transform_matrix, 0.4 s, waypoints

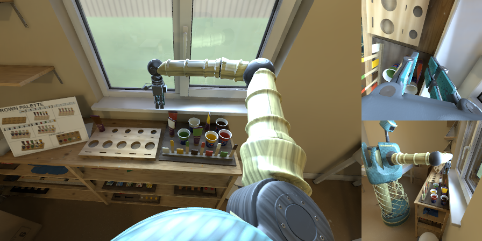R 773 -375 233, 0 0 -100, 76 -65 0, 28. Base. Head -37 42. Camera 117 -51 741, 60 -44 -67, -60 -80 0
matrix: 0.651 0.759 0.005 0.773 0.759 -0.651 0.002 -0.375 0.004 0.002 -1.000 0.233; gripper: 0.028
base: 0.000 0.000 0.000
head: -0.639 0.732

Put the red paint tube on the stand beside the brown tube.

matrix: 0.652 0.759 -0.002 0.731 0.759 -0.652 0.000 -0.442 -0.002 -0.002 -1.000 0.208
